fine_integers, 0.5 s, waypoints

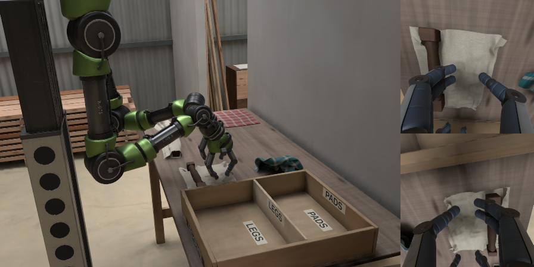R 456 -140 84, 1 0 -100, -100 6 -1, 26, tips 0 -22 145, 12 21 147, -12 21 146. L 479 23 76, -1 1 -100, 100 -4 -1, 41, tips 0 30 145, 12 -29 147, -12 -29 147. Base. Camera 96 -1283 685, 23 91 -35, 96 -26 -4
45604,-13986,8373,-21518,22811,-163,2589,0,-2222,14534,1152,2051,14673,-1152,2104,14633,47859,2317,7584,-22566,-21704,6,4146,0,2997,14544,1151,-2860,14676,-1151,-2856,14688,0,0,0

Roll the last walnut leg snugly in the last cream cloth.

36272,-15067,7815,-21541,22423,307,2555,0,-2176,14551,1152,2073,14682,-1152,2093,14639,39415,-1704,6383,-22555,-21696,46,4139,0,3005,14539,1151,-2864,14668,-1151,-2868,14682,4,-3,-2
